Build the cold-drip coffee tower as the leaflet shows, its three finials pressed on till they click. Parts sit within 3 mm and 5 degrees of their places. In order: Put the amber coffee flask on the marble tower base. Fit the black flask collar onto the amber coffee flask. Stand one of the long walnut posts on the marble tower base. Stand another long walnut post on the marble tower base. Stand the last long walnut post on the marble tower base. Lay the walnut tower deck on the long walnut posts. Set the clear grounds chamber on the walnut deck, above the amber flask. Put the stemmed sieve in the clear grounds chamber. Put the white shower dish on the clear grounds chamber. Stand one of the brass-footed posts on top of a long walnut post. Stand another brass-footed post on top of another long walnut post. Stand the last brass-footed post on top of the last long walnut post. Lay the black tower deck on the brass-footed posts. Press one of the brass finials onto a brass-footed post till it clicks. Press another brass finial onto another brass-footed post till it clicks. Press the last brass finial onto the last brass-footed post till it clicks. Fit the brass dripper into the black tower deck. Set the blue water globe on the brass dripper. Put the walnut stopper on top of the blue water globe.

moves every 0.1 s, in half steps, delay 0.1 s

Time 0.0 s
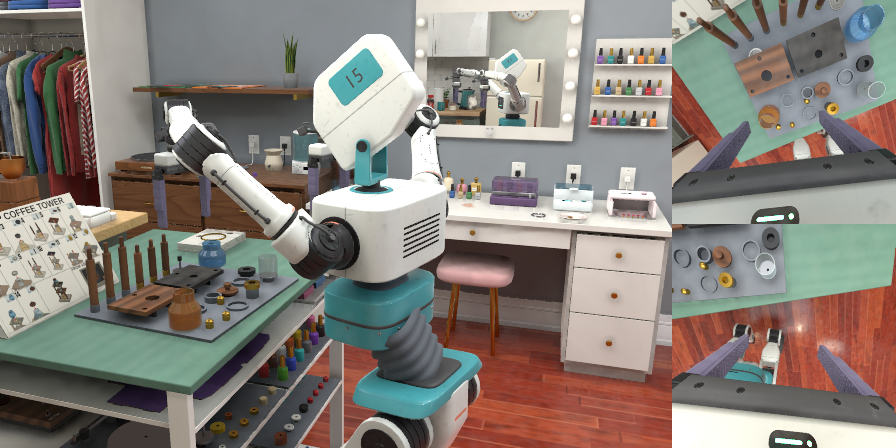C515 R494606691500600500558500581128e561552723 L405604640500600500558500581128e431549571

hold
R500496500 L500496500
R500484500e500484500 L500484500e500484500
R500470500e500468500 L500468500e500468500
R500458500e500460500 L500456500e500460500
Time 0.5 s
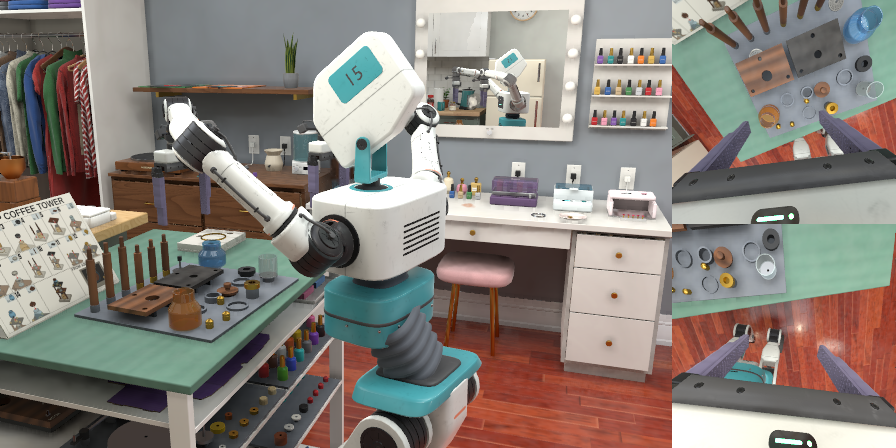C515 R494604691500600500558500581128e561550723 L405602640500600500558500581128e431548571

R500448500e499458498 L500450500e503458503
R500452500e499458498 L500454500e503458501
R500462500e500460500 L500462500e500460500
R500462500e500460500 L500462500e498462501
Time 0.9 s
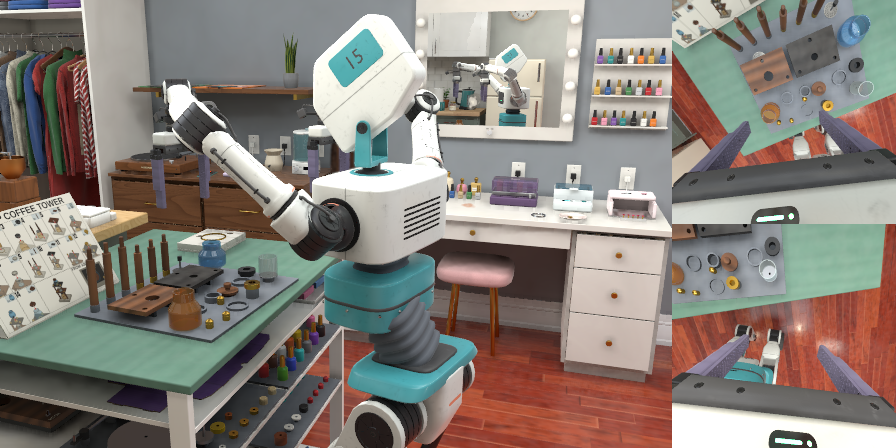C515 R494593691500600500558500581128e561541723 L405591640500600500558500581128e432539571

R500462500e500462500 L500462500e500462500
R500462500e500462500 L500462500e500462500
R500462500e500462500 L500462500e500462500
R500462500e500462500 L500464500e500462500
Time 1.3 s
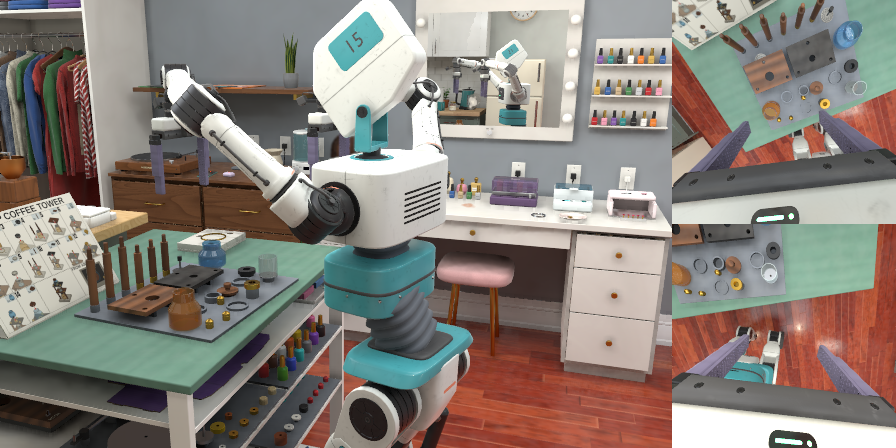C515 R494585691500600500558500581128e561532723 L405583640500600500558500581128e431530571

R500468500e501464502 L500470500e497464499
R500480500e501470504 L500480500e497468497
hold
hold
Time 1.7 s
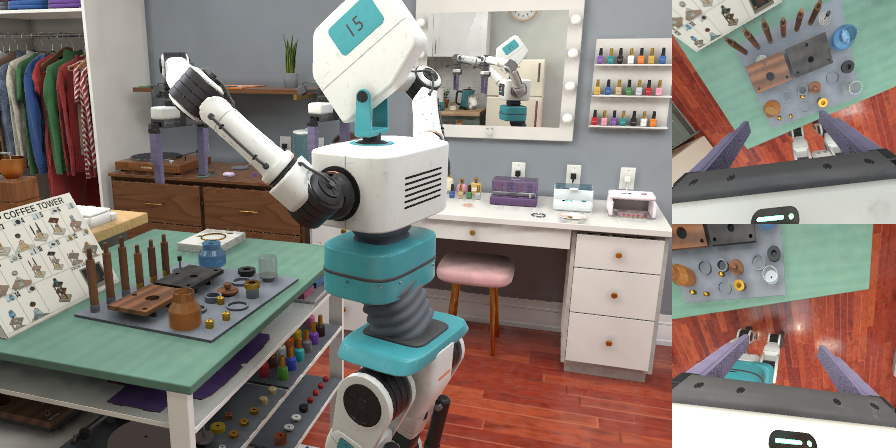C515 R494579691500600500558500581128e562525723 L405577640500600500558500581128e431522571

hold
hold
hold
hold
R499500496498500501500
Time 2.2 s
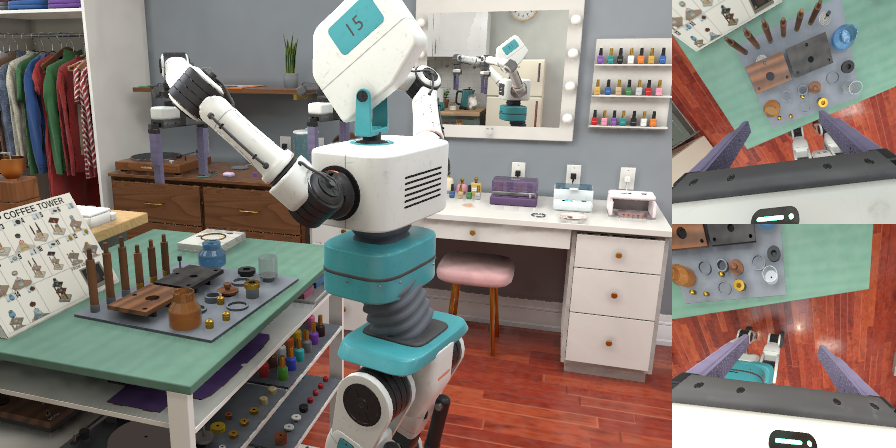C515 R494579691500600500558500581128e562524723 L405577640500600500558500581128e431522571

R497502491494502500500
R494506483490504501500
R493506475486506503500
R491506467480508503500e493520515
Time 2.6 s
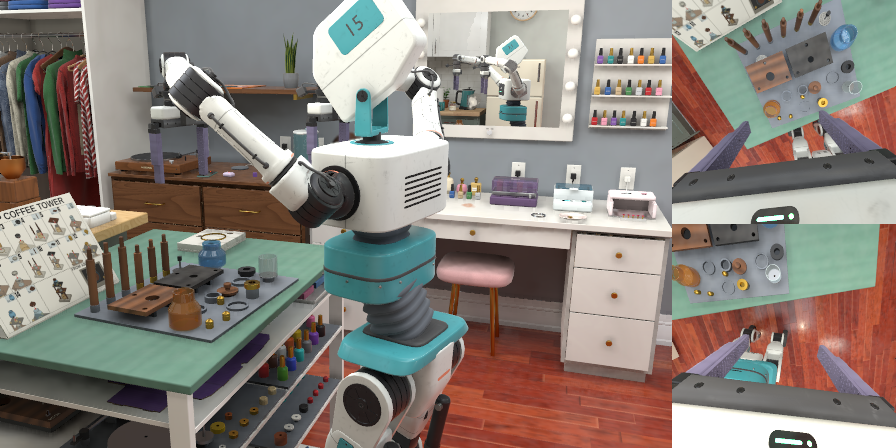C515 R494580689499600496559504580128e561525724 L405577640500600500558500581128e431522571

R489504462475508502500e490526520
R489504455471510502500e492528520
R487500450466514501500e493532522
R487494443461518499500e493536523
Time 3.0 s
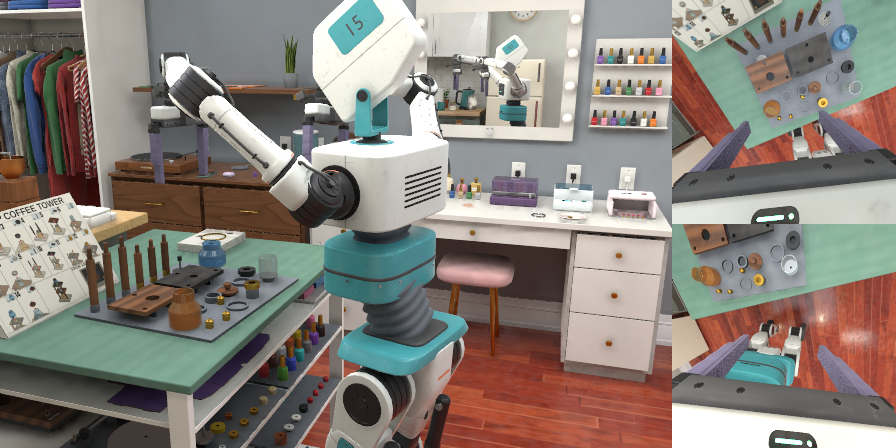C515 R491581681497597478564519574128e560530727 L405577640500600500558500581128e431522571

R486486441457520498500e495540523
R483478440454522495500e498546524
R482470443451524492500e498550524
R482458447445528489500e502554525
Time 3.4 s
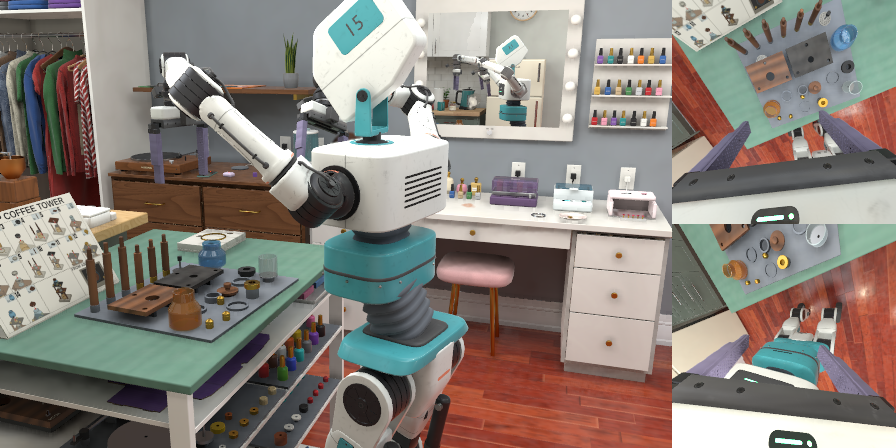C515 R488578668494586449575537554128e559539732 L405577640500600500558500581128e431522571

R480448454442530486500e508554523
R477440465439532483500e514558521
R473430478436532480500e513564519
R472424493434534474500e518562515
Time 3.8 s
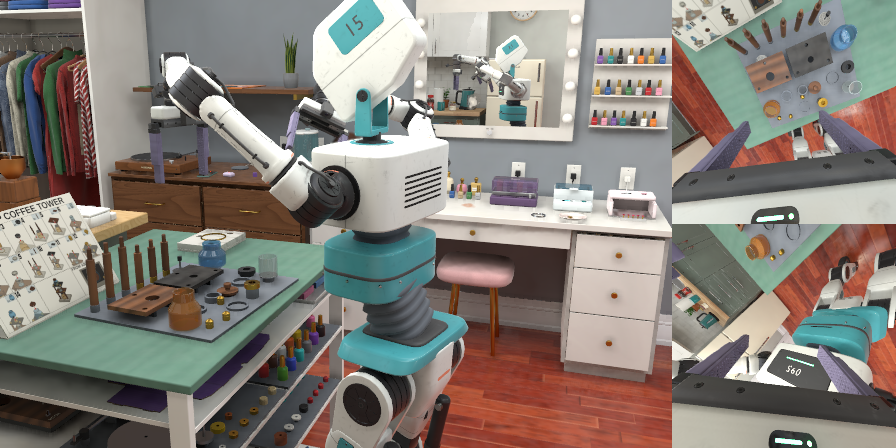C515 R484567657486558420588544516128e560551737 L405577640500600500558500581128e431522571

R468420511432534469500e525562512
R466418531429534467500e526562508
R463420551428534464500e531558504
R459426571425532460500e534556501
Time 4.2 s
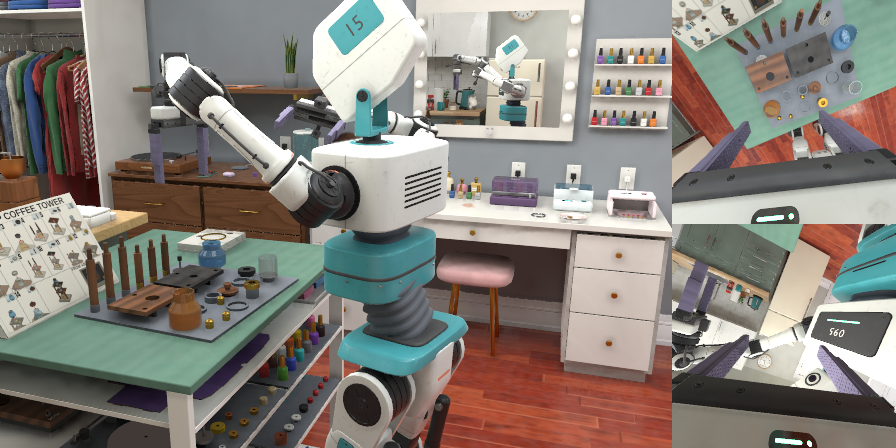C515 R477549659471516406595519474128e565564740 L405577640500600500558500581128e431522571

R459434590424530459500e539550497
R461446609424530459500e544544493 Le503504501
R462460623422528457500e545540489
R466476633422526457500e550530487
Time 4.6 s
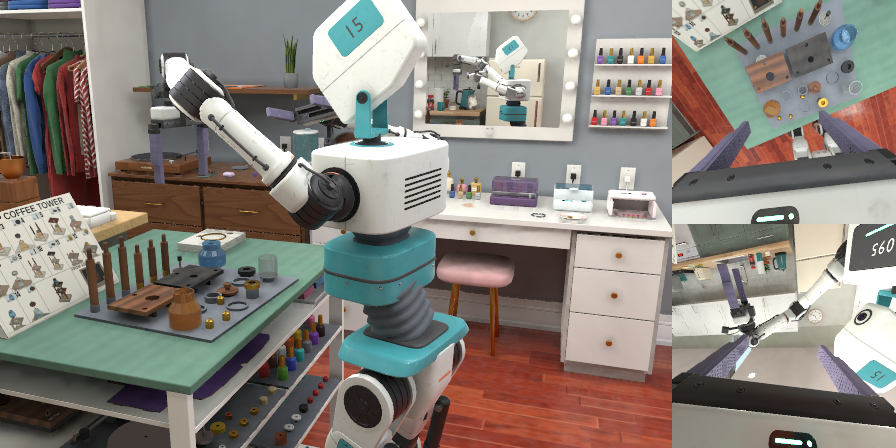C515 R468534679448478418584467456128e573575740 L405577640500600500558500581128e431523571

R470494640422524459500e552522484
R476508644420524460500e545520482
R480522644421522462500e545514482
R488540654419524460500e552496480
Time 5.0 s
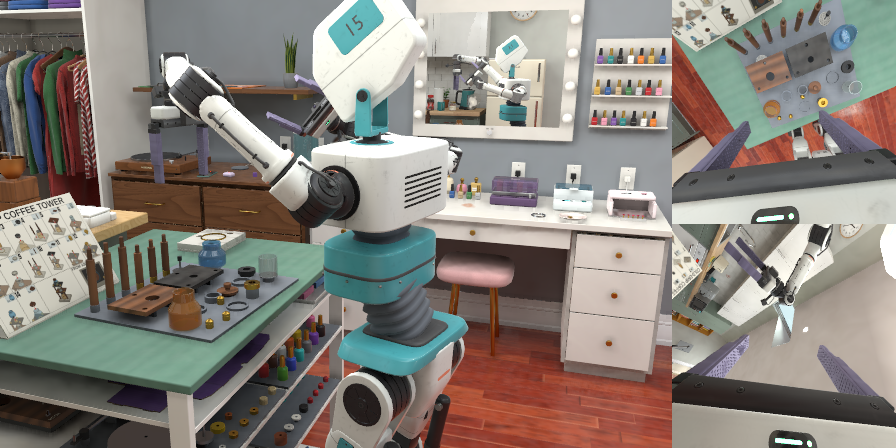C515 R461532710424459450557421478128e584581736 L405577640500600500558500581128e431522571

R500558676410530455500e559480473
R517572684403536453500e561464468
R533582675401540460500
R545588654406542467500e543450470
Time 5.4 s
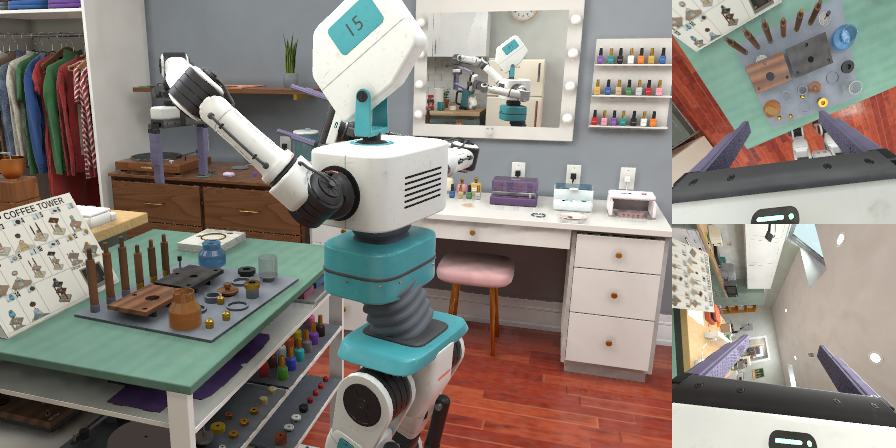C515 R460543743406467489530407523128e597577731 L405577640500600500558500581128e431522571

R552590632412544471500e533440474 Le499498498
R560588611416546476500e520436478
R563588590419548479500e514430478
R564578569429548484500e502432482
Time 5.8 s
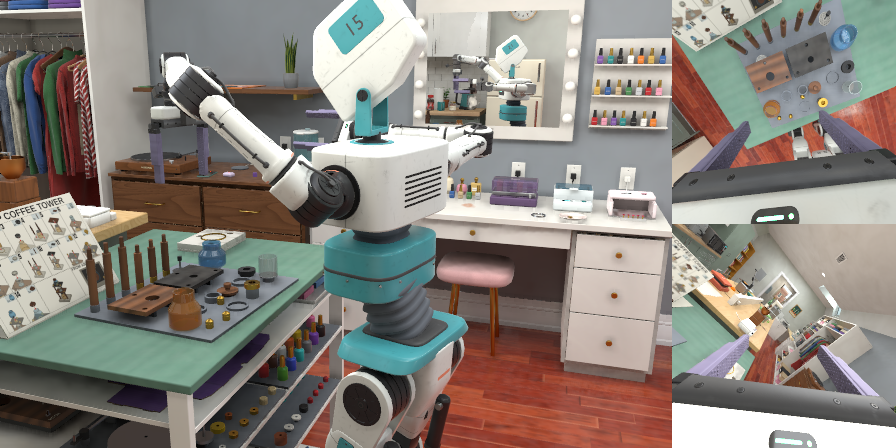C515 R472565778407504537528442576128e604564725 L405577640500600500558500581128e431522570

R561574549438548487500e495436485
R558568533445546487500e487438488
R556560521450544490500e482444489
R551554512457544492500e477448493
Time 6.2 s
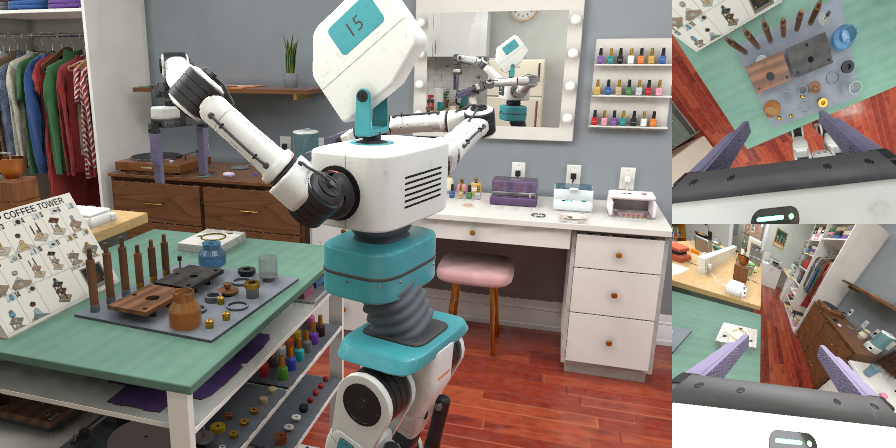C515 R485582790427538557553478582128e603550722 L405577640500600500558500581128e431522571

R543548502465542491500e473450495
R539542495470538492500e471456495
R535536492474534492500e472462497
R528530490478530493500e472468499
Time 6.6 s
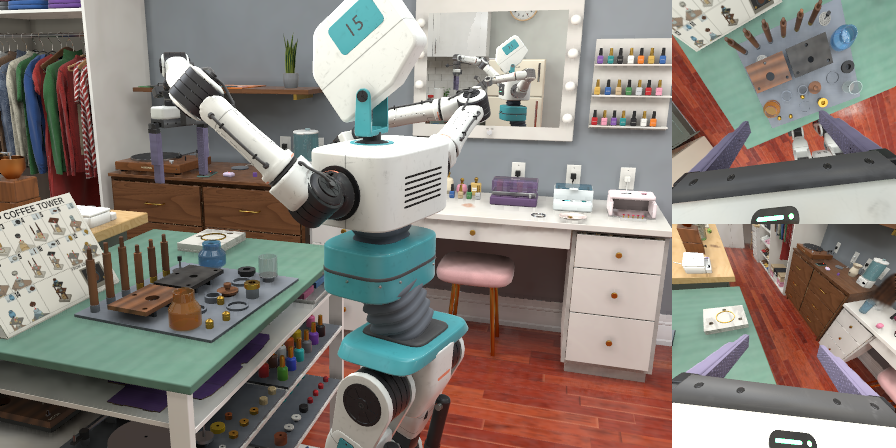C515 R496593791450559563577496564128e598539721 L405577640500600500558500581128e431522571

R523526488483526493500e474474498
R519522489487522494500e478476497
R516516490490516495500
R512512492492512496500
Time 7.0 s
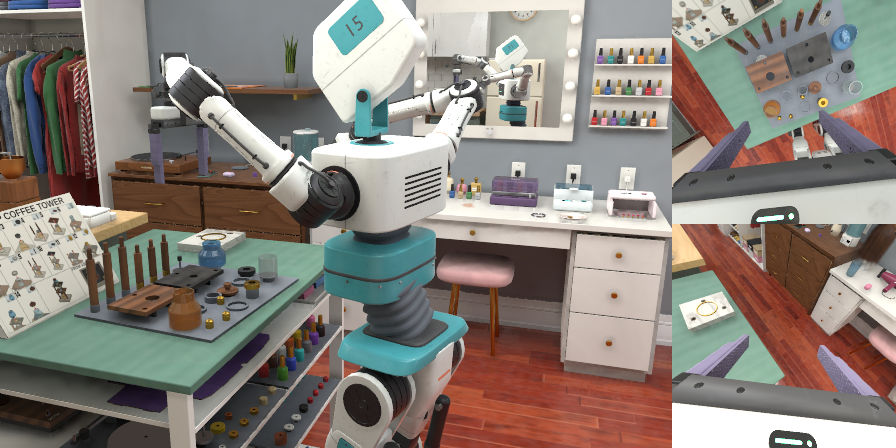C515 R501598788467570563588500547128e592533720 L405577640500600500558500581128e431522571

R507508495496508499500
R503504497
hold
R500500500499500498500
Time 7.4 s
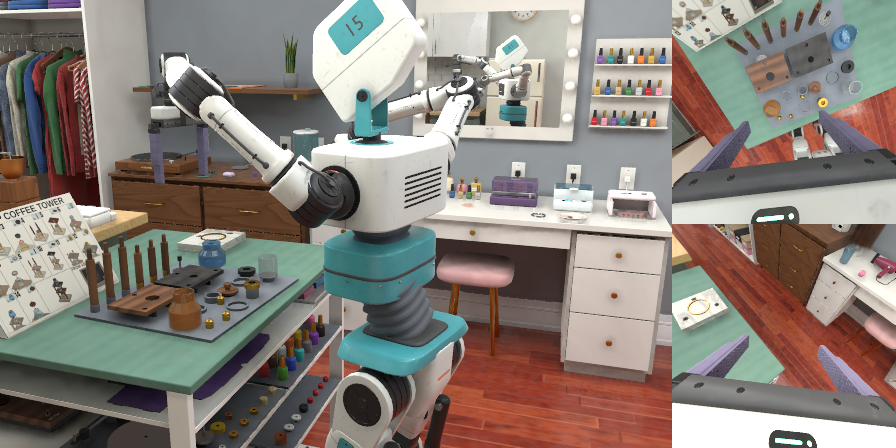C515 R503600787472573562591500541128e591532720 L405577640500600500558500581128e431522571

hold
R500500500500500500500
R500498500 B500500501
B500500504
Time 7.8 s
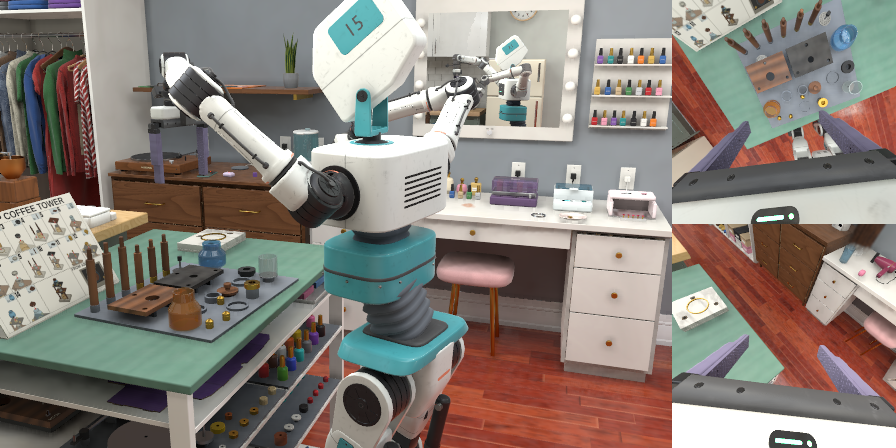C515 R503600787472573562591500541128e590531720 L405577640500600500558500581128e431522571

B500500509
B500500515
B500500521
R497500499 B501500526
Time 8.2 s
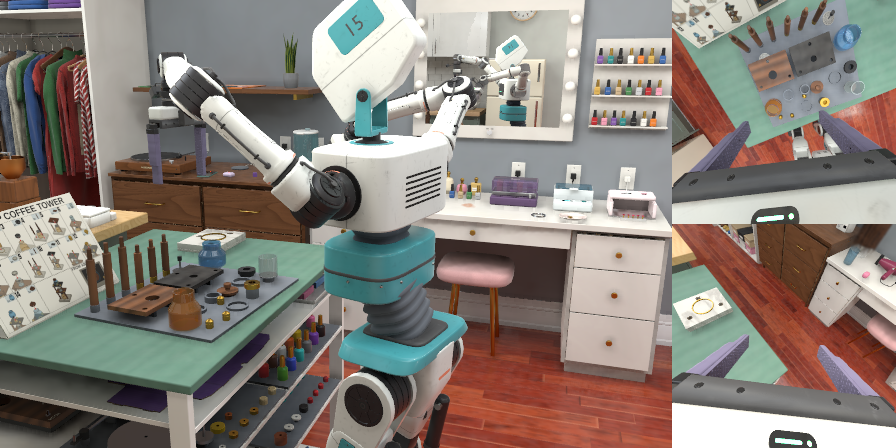C515 R498600786470573561590500544128e587531722 L404577636500600500556500583128e432522568

L499500498 B501500531
B500500535
R500500500 B500500540
B501500545
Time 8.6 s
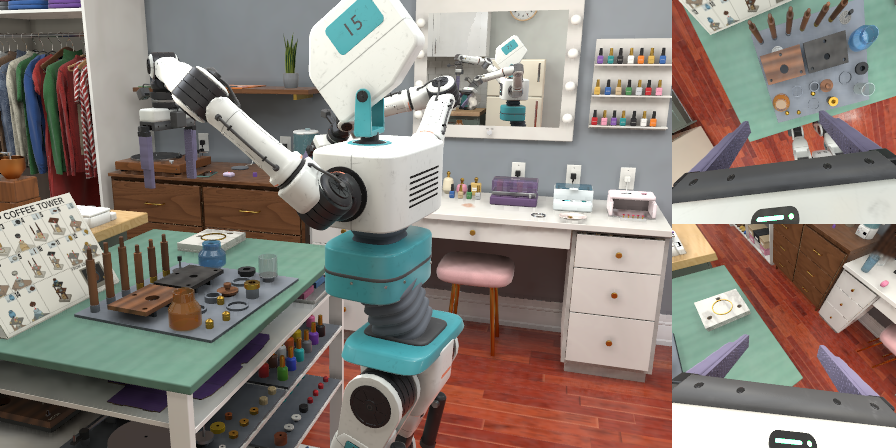C515 R483600783466573559586500551128e576531726 L402577626500600500549500587128e436522558

B501500550
B501500554
R499500498 B501500557
B500500561
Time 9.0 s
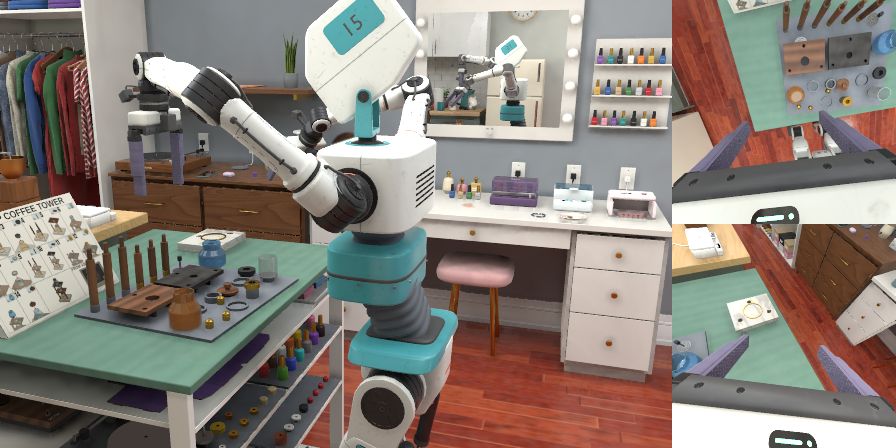C515 R458600774457573553578500563128e557531732 L400577607500600500536500593128e444522544

L499500498 B500500565
B501500568
B501500571
R497500499 L500500500 B501500574
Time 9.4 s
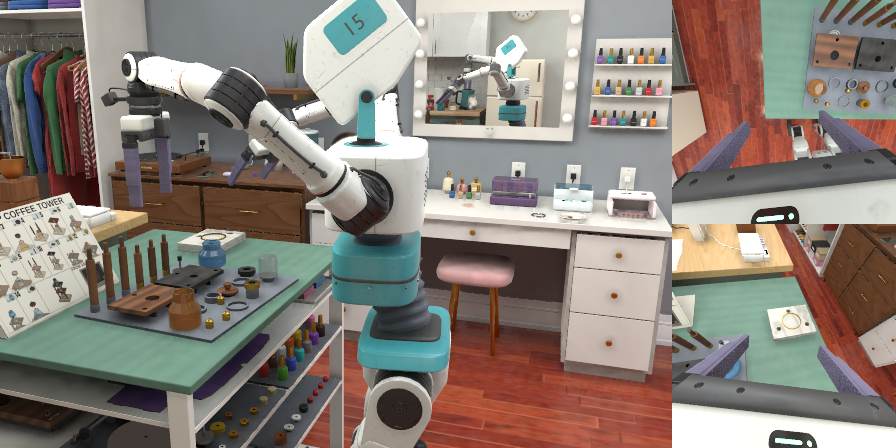C515 R427600756448573544564500577128e531531734 L403577581500600500517500598128e459522528

B501500576
B501500578
B501500580
B501500582
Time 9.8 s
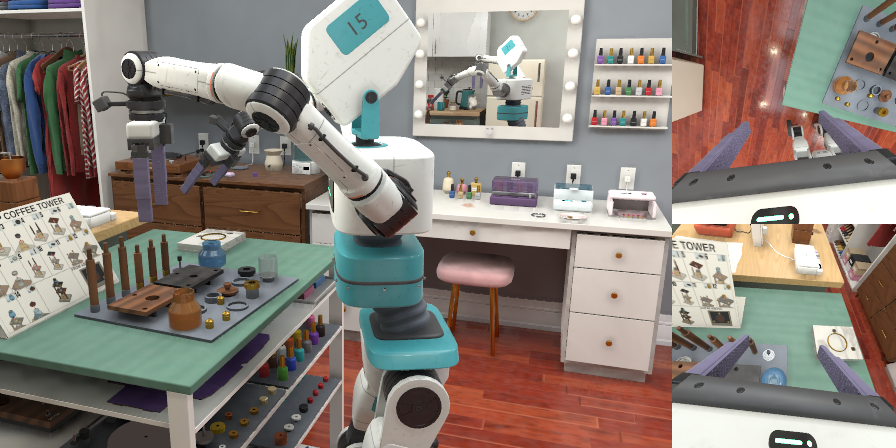C515 R395600727439573531545500589128e501531729 L412577551500600500494500600128e479522512

B501500583
B501500583
B501500583
B502500584
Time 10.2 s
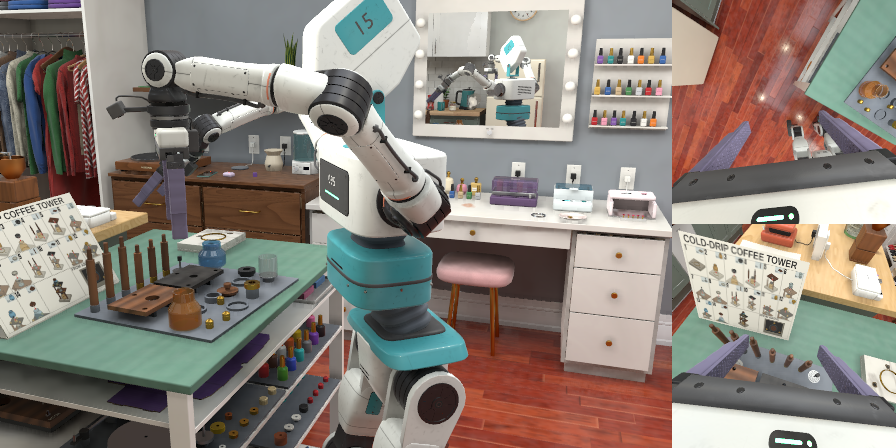C515 R368600688433573514521500598128e470531717 L430577522500600500469500595128e505522502

B502500584
B501500583
B501501582
B501501581
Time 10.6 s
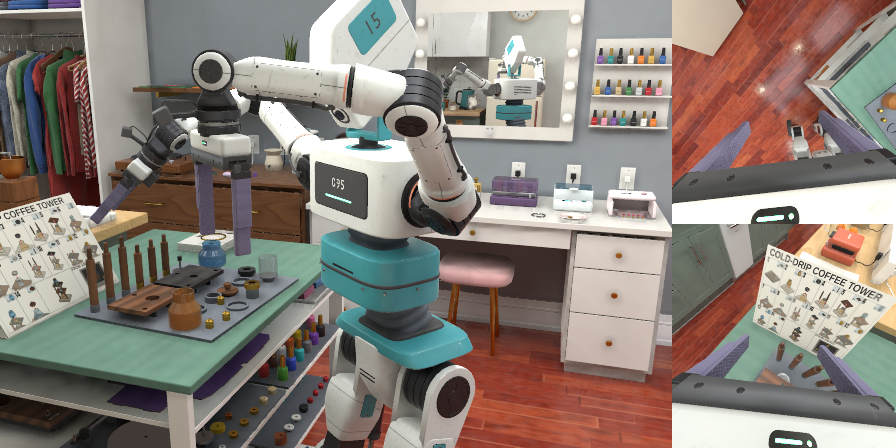C515 R351600637432573495492500600128e443531697 L458577496500600500443500582128e532522498

B501500579
B501500577
B501500575
B501500572
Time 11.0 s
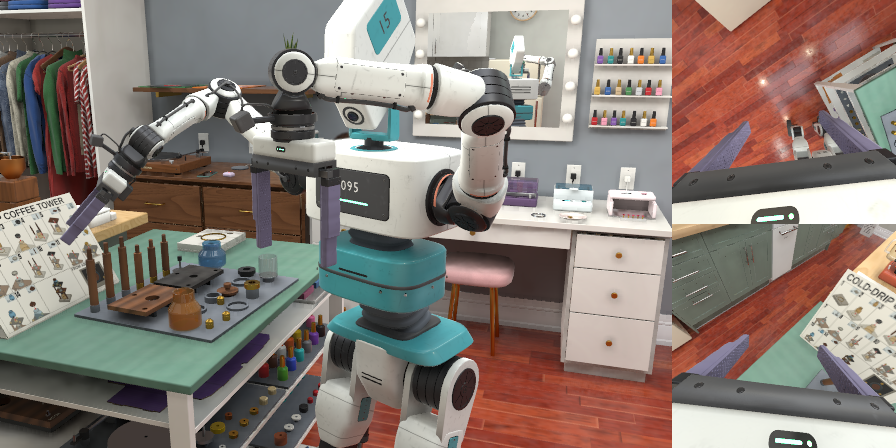C515 R349600591436573478467500594128e423531672 L487577481500600500424500565128e559522501

B501500569
B501500566
B500500563
B500500560
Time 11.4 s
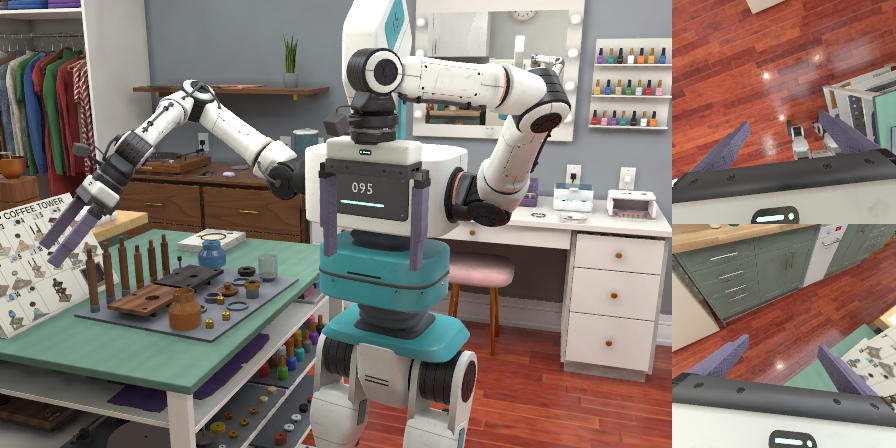C515 R357600552442573465448500585128e412531647 L516577474500600500412500547128e581522509

R499500503 B501500556
B501500551
B501500546
L498500501 B500500542
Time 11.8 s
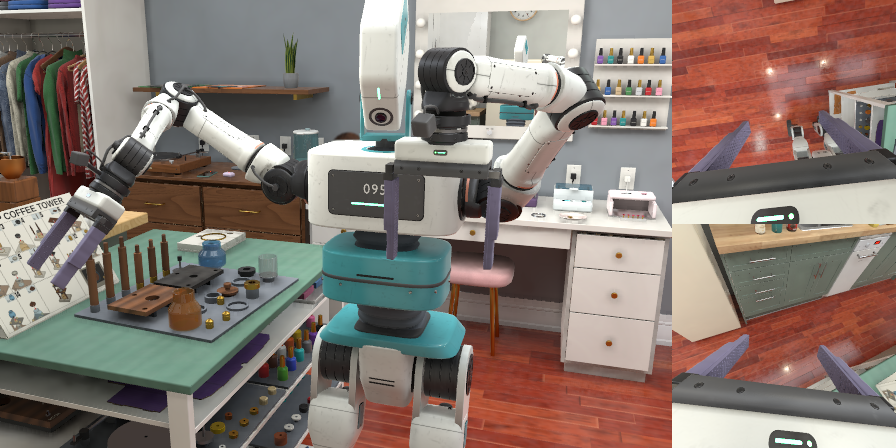C515 R369600522449573455433500575128e406531625 L539577473500600500405500531128e597522519

R501498502 B500500538
B501500533
B501500528
B500500523
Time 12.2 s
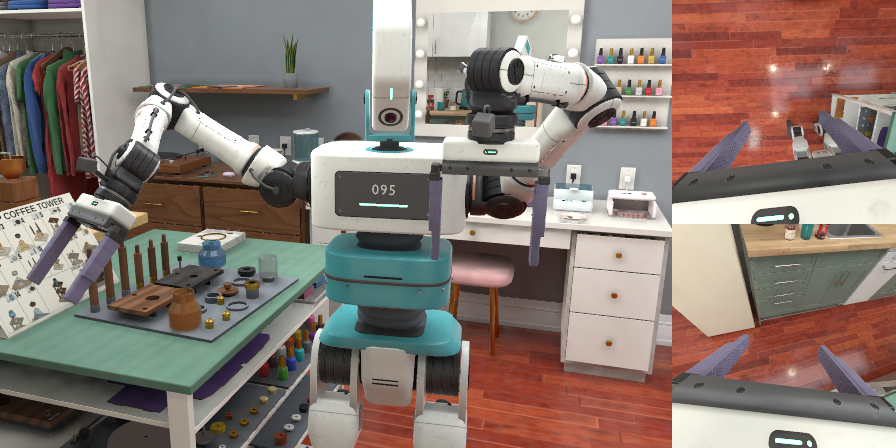C515 R380600503455573449425500566128e405531610 L555577475500600500402500520128e607522527

R498500501 B500500517
R497500503 L498498501 B500500512
B500500507
R500500500
